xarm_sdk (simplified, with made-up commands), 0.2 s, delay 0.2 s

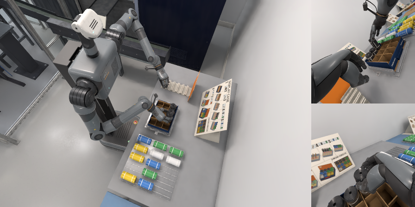R 512 -29 151, 60 43 -67, 59 -81 0, 40, tips 18 19 123, 26 75 124, 6 75 124, -14 43 56. L 414 228 128, 30 -30 -91, -65 63 -42, 20, tips 17 -29 123, 25 -65 124, 6 -65 124, -13 -40 66. Base. Camera 535 -560 1275, -11 47 -88, 97 26 2
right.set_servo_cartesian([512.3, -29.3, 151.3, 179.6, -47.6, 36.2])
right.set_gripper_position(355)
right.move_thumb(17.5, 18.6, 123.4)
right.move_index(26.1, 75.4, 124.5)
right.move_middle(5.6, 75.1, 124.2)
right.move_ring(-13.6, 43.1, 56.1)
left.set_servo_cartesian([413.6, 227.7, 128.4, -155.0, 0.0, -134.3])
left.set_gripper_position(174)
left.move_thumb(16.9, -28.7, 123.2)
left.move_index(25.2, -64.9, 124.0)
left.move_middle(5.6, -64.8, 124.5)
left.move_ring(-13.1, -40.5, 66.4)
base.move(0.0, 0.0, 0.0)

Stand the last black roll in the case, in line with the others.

right.set_servo_cartesian([510.4, -30.4, 120.6, 179.6, -47.5, 36.1])
right.set_gripper_position(224)
right.move_thumb(21.6, 52.3, 112.6)
right.move_index(25.2, 57.7, 120.4)
right.move_middle(5.6, 58.6, 119.0)
right.move_ring(-13.4, 43.2, 56.1)
left.set_servo_cartesian([413.5, 227.6, 128.6, -155.0, 0.0, -134.3])
left.move_thumb(17.0, -28.7, 123.2)
left.move_index(25.0, -64.9, 124.0)
left.move_ring(-13.2, -40.6, 66.4)
